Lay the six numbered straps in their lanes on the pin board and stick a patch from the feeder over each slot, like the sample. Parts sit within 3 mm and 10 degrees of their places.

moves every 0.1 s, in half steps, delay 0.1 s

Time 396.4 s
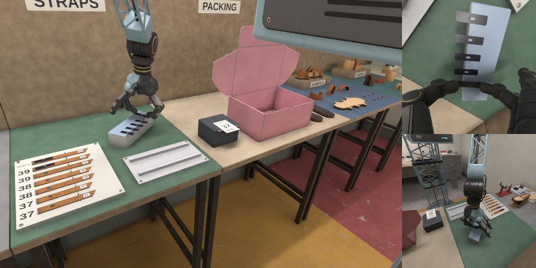C528 R447603469488599512403486521038t500469658i530607670m500530659r470606671e465451385

R466480448515482513500i500498501
R464484448513482511500
R457486438512482511500e488472457
R449486427511480513500e474490425
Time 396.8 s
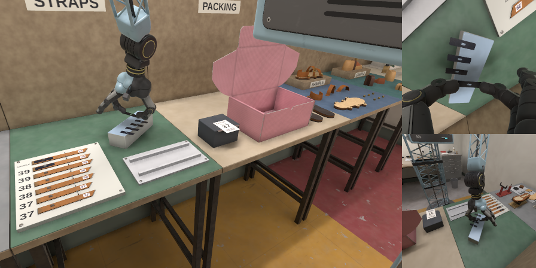C528 R439598459477595521403476505038t500469658i530605671m500530659r470606671e465437382

R444490419512478511500e467504404
R440492415510478508500e467512396
R440496415508480506500
R438500413504480504500
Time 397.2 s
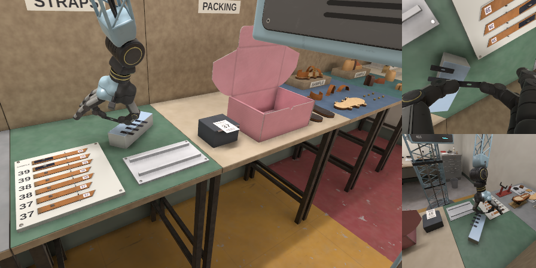C528 R427596441467592523406469488038t500469658i530605671m500530659r470606671e459436364

R438504413502480500500
R438508413500478496500e492500450
R438512413498478492500e496498466
R438516413497478488500
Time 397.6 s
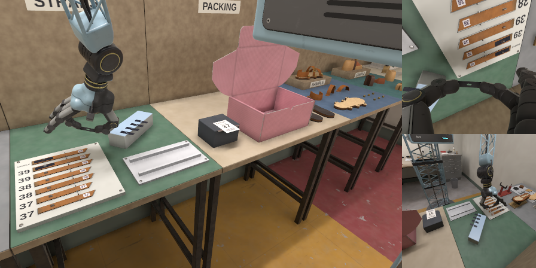C528 R414598422465592519408471473038t500469658i530605671m500530659r470606671e456437350

R447518427495482486500e500498498
R459518444495484486500e495516480
R464516450495484486500e488538451
R464520452495484484500e486560425
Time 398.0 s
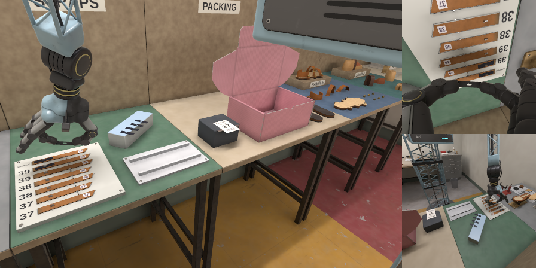C528 R402602406473596511411480460038t500469658i530605671m500530659r470606671e455440343

R462526450493482478500e486582421
R464534450491480474500e491590439
R470538460491480472500
R479540475493482476500
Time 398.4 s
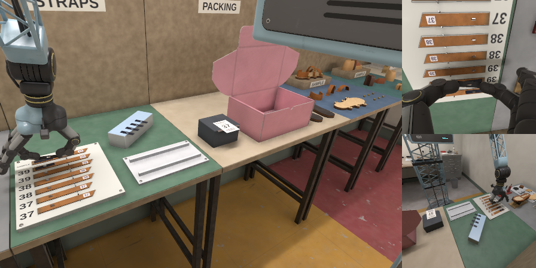C528 R395608396487599504414491450038t500469658i530605671m500530659r470606671e453453331

R489536487495488482500
R494530494496494490500
R498516498
R500504500498500500500
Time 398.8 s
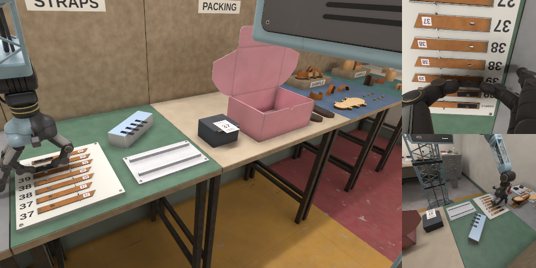C528 R393615393499600500418500443038t500469658i530605671m500530659r470606671e453469331

hold
hold
hold
hold
R500498500
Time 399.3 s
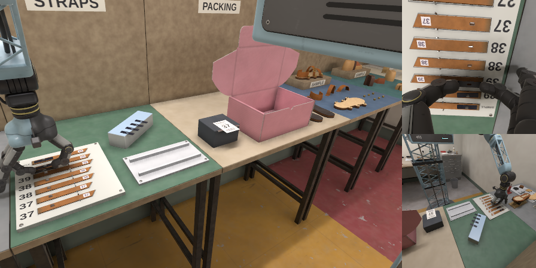C528 R393615393499600499418499443038t500469658i530605671m500530659r470606671e453469331

R498498500
hold
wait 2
R504504502
R504506502500498500500
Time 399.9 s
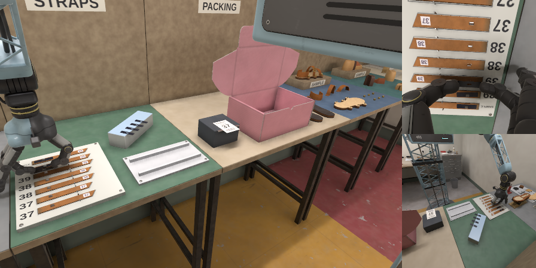C528 R393615393499600499418499443038t500469658i530605671m500530659r470606671e453469331

R504508502
R502506500
R502506500
R500506500
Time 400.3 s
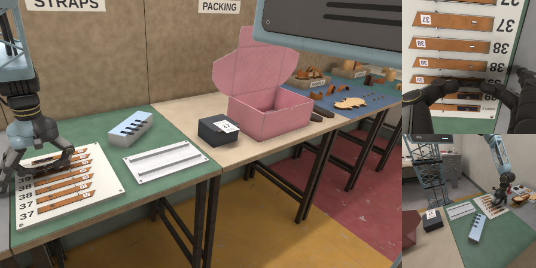C528 R394616393499600499418499443038t500469658i530605671m500530659r470606671e453470332

R500508500
R500508500
hold
hold
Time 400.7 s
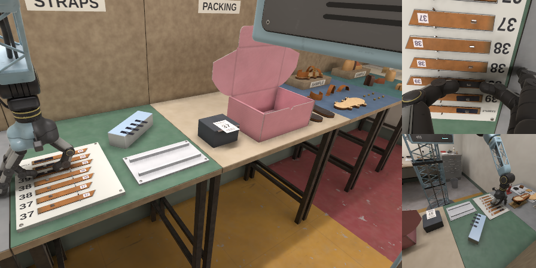C528 R393618393499600499418499443038t500469658i530605671m500530659r470606671e453471332

hold
R502498500t500502500i500502499m500497500r500502499
Rt500498501i500509494m500501501r500509494
R500496500t500494502i500516489m500504502r500516489
R500496500t500493502i500516489m500506502r500515488
R500496500t500493502i500512490m500506502r500511491
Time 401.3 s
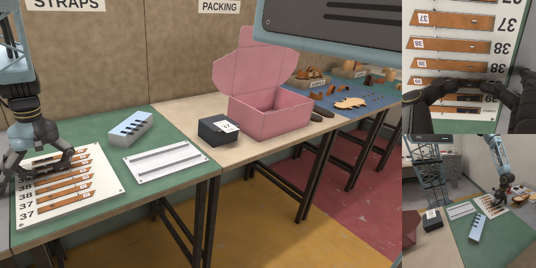C528 R393617393499600499418499443042t500467659i530616664m500532661r470617664e453471332

R502496500t500496501m500503501
R500496500i500503497r500503497
R500496500i500503497
Ri500503497
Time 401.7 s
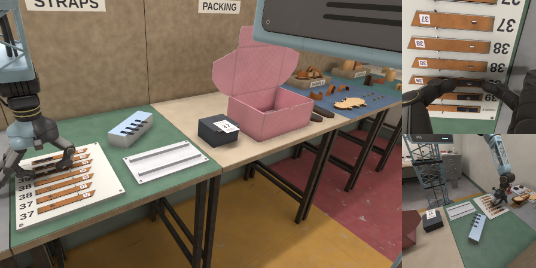C528 R394617393499600499418499443051t500462660i530620661m500536662r470620661e453470332

Ri500503497r500503497
Ri500503497r500503497
Ri500503497r500503497
Rt500502498i500506495m500498498r500507494
R500500500500502500500t500506498m500495498
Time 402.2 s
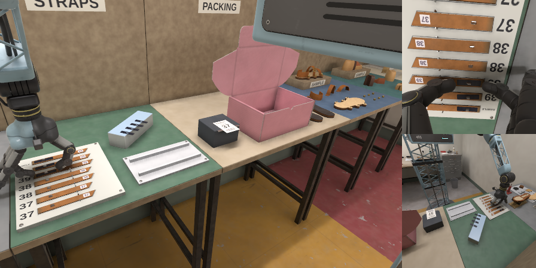C528 R393617393499600499418499443051t500462660i530618663m500536662r470617664e453470332

R498500498502502498500t500509498m500491498
R500502498t500509499m500496500
R500504500m500495500
Rt500504499m500499499
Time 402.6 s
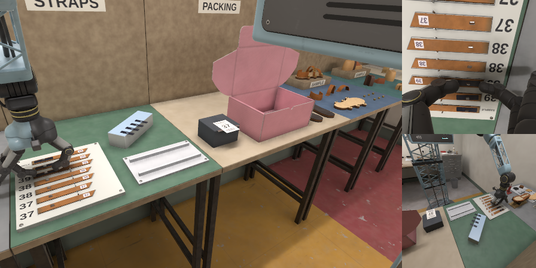C528 R393617393500600500418500443036t500470658i530624657m500529660r470624658e453471331

R500504502t500503499i500497503m500497498r500497502
R500508500t500501500i500500499m500497500r500501499
R500512500t500499500i500499500m500498500r500500499
R500512500t500500499i500497502m500497500r500499500
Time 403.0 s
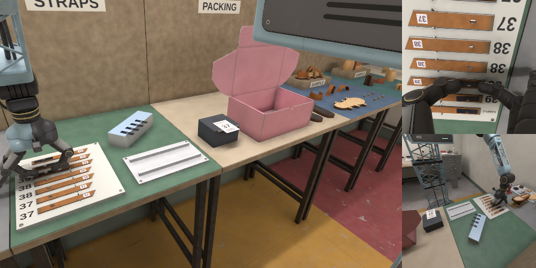C528 R393618393500600500418500443030t500473657i530622659m500526659r470621661e453472331

R502516500i500493505m500497500r500497503
Rt500501500i500494505r500497503
Ri500493505r500498501
Ri500495504
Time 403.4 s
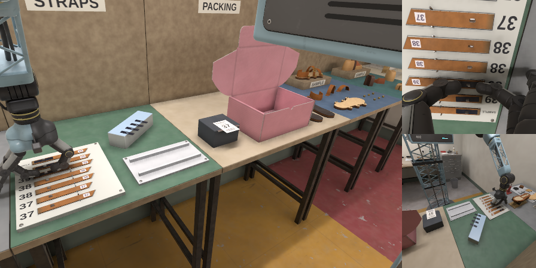C528 R393619393500600500418500443026t500473655i530617663m500523657r470617664e454473331

Ri500494504m500500502r500499501
R502508500t500500502r500505497
R506488502500504504500t500498502i500501500m500503502r500505496
R512464509502508510500t500493503i500508495m500508503r500506495
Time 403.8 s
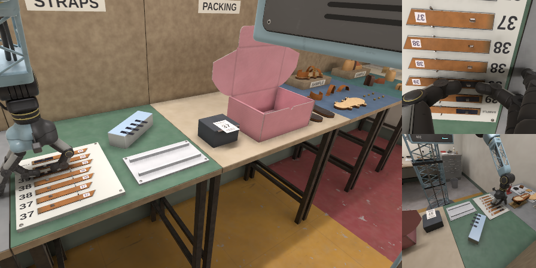C528 R393619393500600500417500444025t500474656i530611667m500522658r470613667e454473331

R519444523505514522500t500490502i500510493m500511502r500510492
R528436533509520530500i500510492r500510492e501378516
R538444542511522531500e506378542
R538456544507518524500e509406553
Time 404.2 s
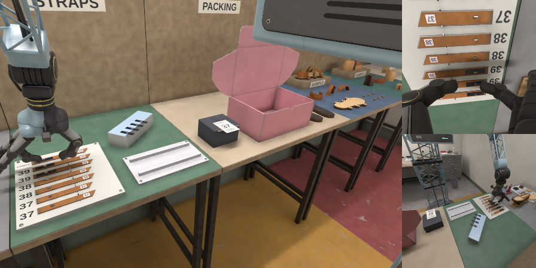C528 R398606400480598507412486455045t500465658i530623658m500533660r470624658e454449335

R538468544505516520500t500499500
R534472546505516518500e513444559
R540474552505516516500
R547476560503516514500
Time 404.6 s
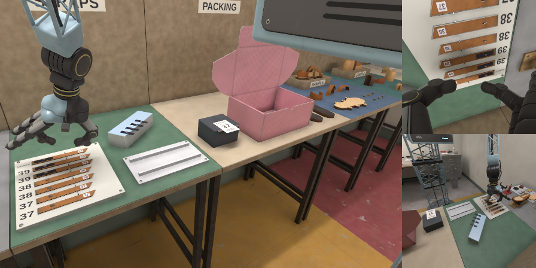C528 R405600409470594513410476464046t500464658i530624657m500533660r470624658e456438344

R553478567503518512500e500500504
R556478577504520510500e500504508
R562482585502522508500e503502526
R566490589500522504500e508498550
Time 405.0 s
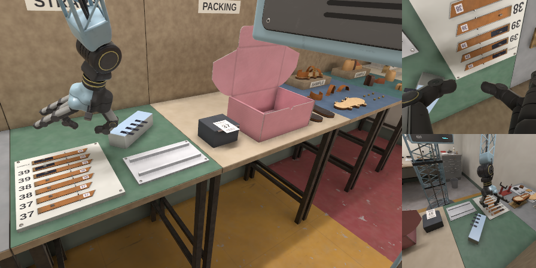C528 R417595424464591520408469476047t500464658i530624657m500533660r470624658e456436347

R568494589496522498500e513494569
R566498587494524494500e522484589
R562502585490524492500e531480606
R554506577488522489500e535482606
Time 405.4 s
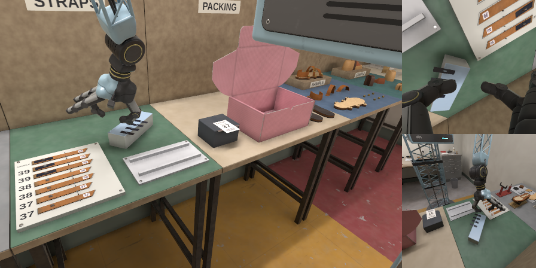C528 R431595443470592523405470494047t500464658i530624657m500533660r470624658e459435361

R551510567487520487500e530496586
R541512556487518487500e519512559
R534516546487518485500e503534526
R528516539485518485500e488556499
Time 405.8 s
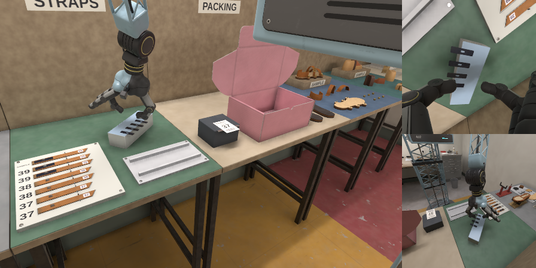C528 R441597457480596518403478510047t500464658i530624657m500533660r470624658e465434380

R526516535485518485500e484566491
R523518531487516487500e490562500
R517526525487516487500
R511526517488512489500
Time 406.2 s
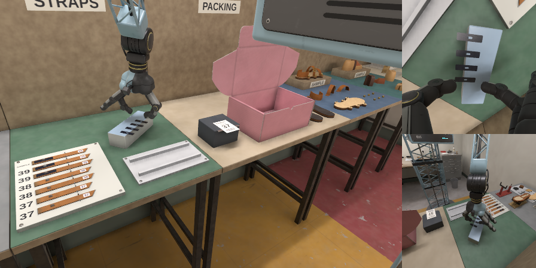C528 R447602465493599507404491526047t500464658i530624657m500533660r470624658e463449380

R504516506494506494500
hold
hold
hold
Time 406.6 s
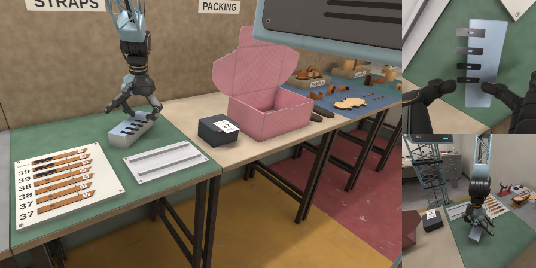C528 R447604466496600505404495528047t500464658i530624657m500533660r470624658e463454381

R502512500
R502522500500502500500
R502524500
R500516500
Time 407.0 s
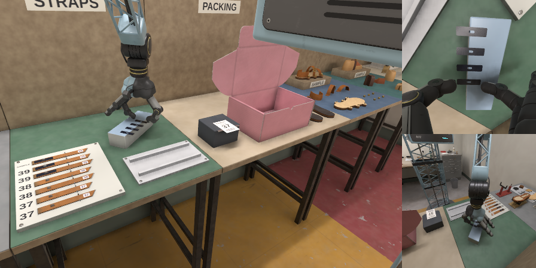C528 R447607466496600505404495529047t500464658i530624657m500533660r470624658e463455381

R500508500
hold
hold
Rt500502500m500497501
Rt500504500m500496501
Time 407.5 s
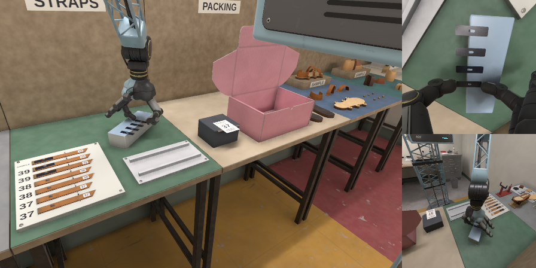C528 R447608466496600505404495529046t500464658i530624657m500533660r470624658e463457382

Rm500495501
R502502498500500500500t500503500m500496500
Rt500502499i500499501m500498499r500500499
Rt500503499i500495504m500496498r500497503
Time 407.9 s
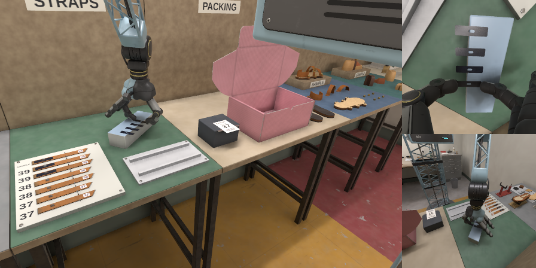C528 R447608466496600505405494529042t500467658i530624657m500532661r470624658e463457382

Ri500493506r500494505
R500502500i500493506r500495504
Ri500492506r500495504
Rm500495499r500494504
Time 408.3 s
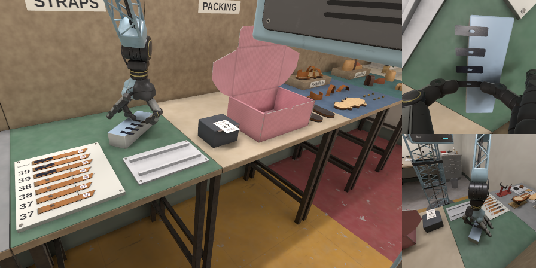C528 R447608466496600505405494529041t500468657i530618663m500532660r470618663e463457382

Rr500495504
R498492494502496504500i500495503r500496503
R493472486508490508500i500495503r500496503
R485458475513486511500t500503500i500495503r500499500
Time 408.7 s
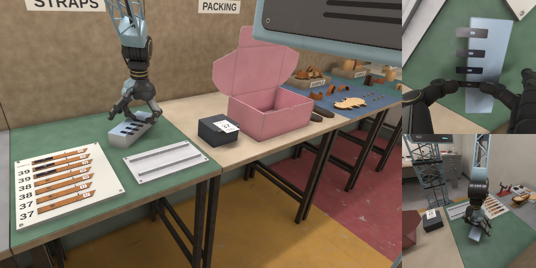C528 R447607465494600506404492527039t500468658i530611668m500530660r470612667e463456382

R480462463515484513500i500495503
R476474457513484513500i500497502m500497499r500499500
R476478459513484513500t500503499m500496499r500496502e506442490
R472478451515482515500r500494503e497456470
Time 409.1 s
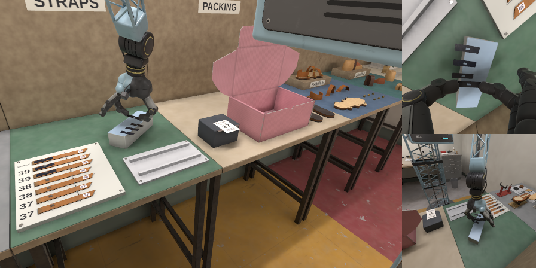C528 R442600457484597515403481515038t500469658i530606671m500530660r470610668e463441378

R463478436515480515500e485472439
R456482424513478513500e474492413
R448484417512478511500e471504396
R444490409510476510500e473510391
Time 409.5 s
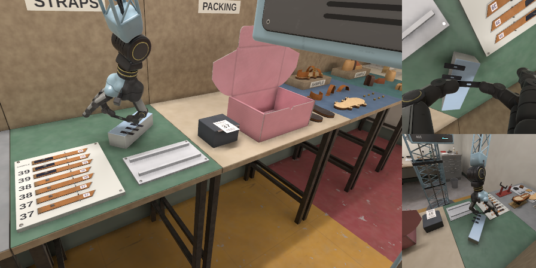C528 R434595443472593521404472498038t500469658i530606671m500530660r470605671e460434367

R441494405508476506500e479512395
R441500405506478502500
R441506405502478500500
R443512405498478496500
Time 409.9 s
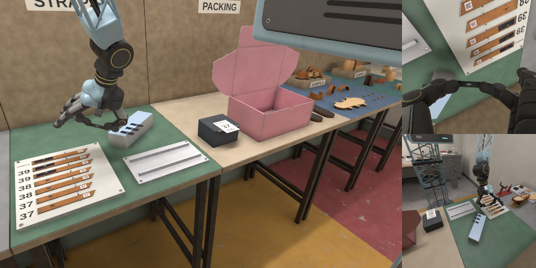C528 R420595420465591520407469478038t500469658i530606671m500530660r470605671e456436342

R442516407496478490500e499494470
R442520411497478486500e499500472
R452522424495478484500e496518468
R461524438495480482500e494530458
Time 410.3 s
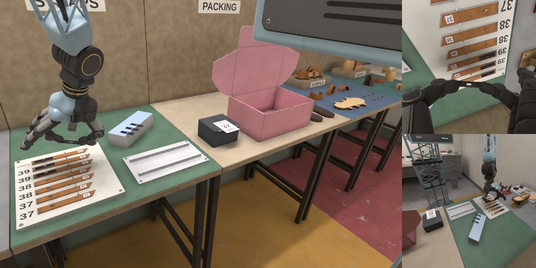C528 R409598403469594513409475466038t500469658i530606671m500530660r470605671e456436337

R467524446495484482500e491554441
R464534448493482478500e491582431
R466544450491478470500e495596444
R472550459492478468500
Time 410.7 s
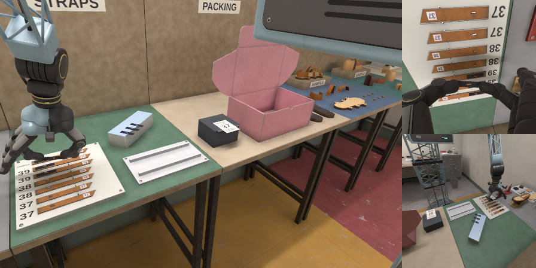C528 R402605391483598505412487453038t500469658i530606671m500530660r470605671e454447325

R481548475493482476500
R493542488495488484500
R498524496
R500508500
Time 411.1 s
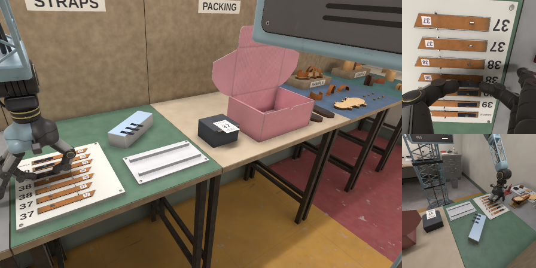C528 R399615385499600500417499444038t500469658i530606671m500530660r470605671e454465322

hold
hold
R500502502500498500500
R502506502
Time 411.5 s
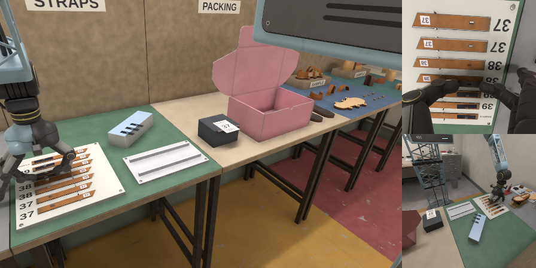C528 R398615385499600500417499444038t500469658i530606671m500530660r470605671e454466322

R502506500500498500500
R502506500
R502506500
R502506500
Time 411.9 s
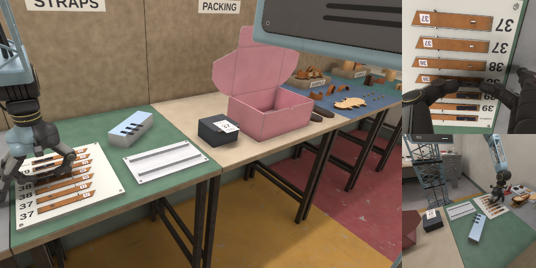C528 R399616386499600500418499443038t500469658i530606671m500530660r470605671e454467322

R500506500
R500508500
hold
hold
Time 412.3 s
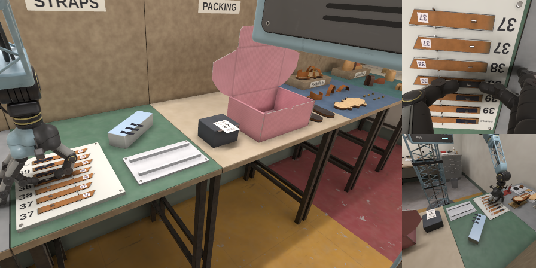C528 R399618386499600500418499443038t500469658i530606671m500530660r470605671e454468323

hold
R500498500
Rt500501500i500505497m500499500r500505497
R500496500t500496501i500513491m500503501r500511493
R500496500t500493502i500516489m500506502r500519487
R500496500i500515489m500507502
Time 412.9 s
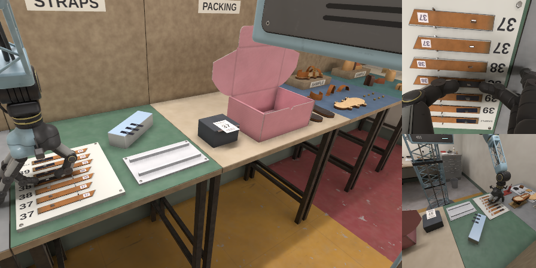C528 R399618386499600500418499443039t500468658i530613666m500530660r470612667e454468323

R502496500t500493502m500505502
R500494500t500497501
Ri500502498
hold
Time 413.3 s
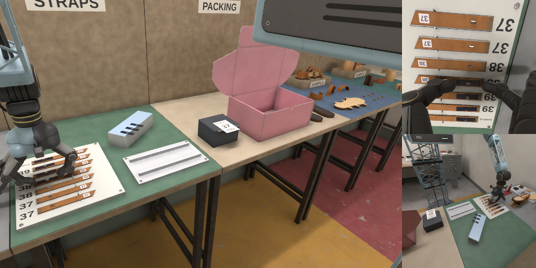C528 R399617385499600500418499443051t500461660i530623659m500536662r470625657e454467322

R502500502
hold
hold
R500500498500502500500t500503497i500502498m500498497
R500500498500502498500t500506497m500495497
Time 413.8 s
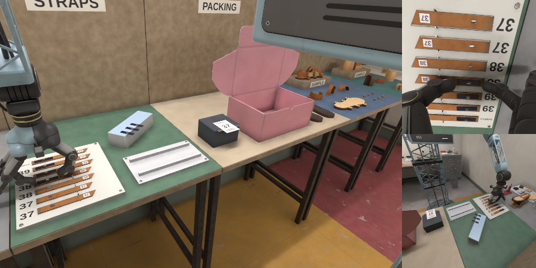C528 R399617386499600500418499443051t500461660i530623659m500536663r470625657e454467322

R502502500t500507498m500492498
R502504500t500508499m500496500
R500504500m500495500
R500504500t500500499m500495500
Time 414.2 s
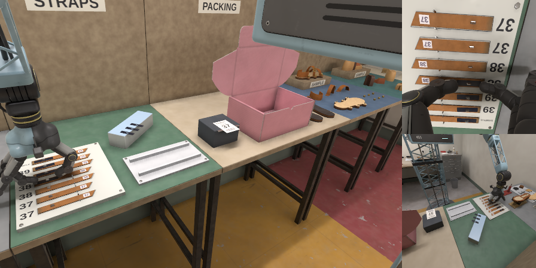C528 R399617385500600500418500443039t500468658i530622659m500530660r470625657e454468322

R500508500t500499499i500500499m500492498r500497502
R500512500t500502500i500503497m500498500r500500499
R500512500t500501500i500503497m500499500r500500499
R502514500t500503500i500501499m500499500r500495504
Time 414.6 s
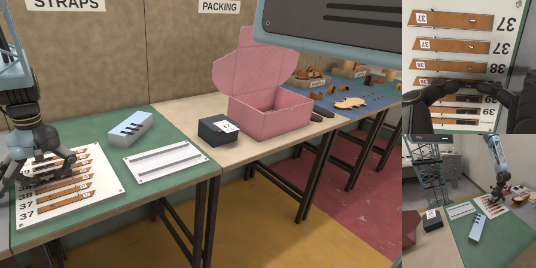C528 R399618385500600500418500443031t500470657i530620661m500524658r470623658e454470323

Ri500498502r500495504
R502514500i500496503r500495505
Ri500497502r500493505
Ri500497502m500499502r500493505
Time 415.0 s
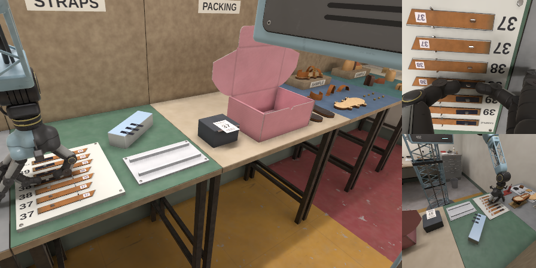C528 R399619385500600500418500443028t500472656i530616664m500522657r470619662e454470323

R502508500500502500500i500497502r500493505
R504490502502504504500t500499501i500501499m500502502r500500501
R508466508504506508500t500494503i500506495m500509503r500508495
R513446517505512518500t500492502i500510492m500512502r500512491
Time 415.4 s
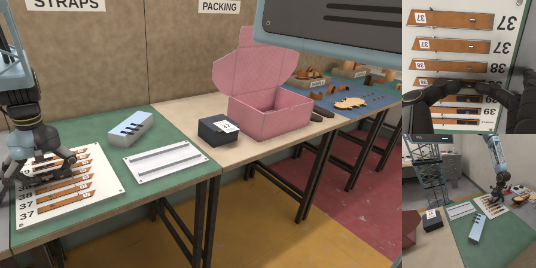C528 R399618386499600501417499444027t500472656i530614666m500522658r470613666e454469322

R521442527505516526500i500509493
R528448537507520528500
R532454546507520528500i500502498e505404554
R538460550507520524500r500502498e507420562
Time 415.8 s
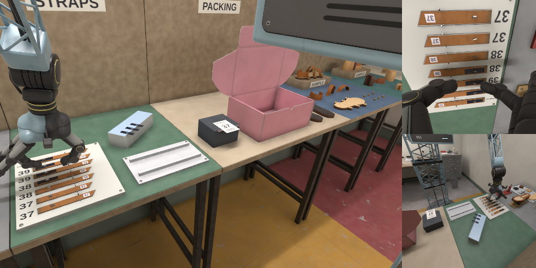C528 R403606393480598507412485455045t500465658i530625657m500533660r470623659e454445328

R541466558505520520500t500499500e506452542
R543470562503518518500r500502498e503482512
R547472572505520516500r500503497e500500504
R554472585505522514500e499502514
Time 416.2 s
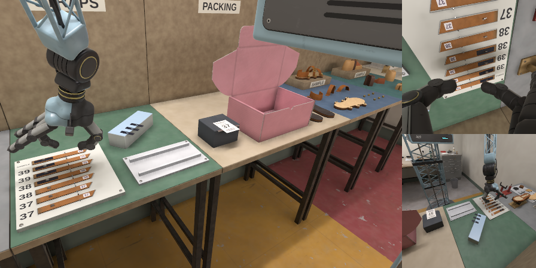C528 R411599403469594513409474466046t500464658i530624657m500534660r470622659e455439333

R560480593502524510500e500502534
R562486593500524506500e502502550
R560492593498524500500e506492574
R560496593494524496500e512486591
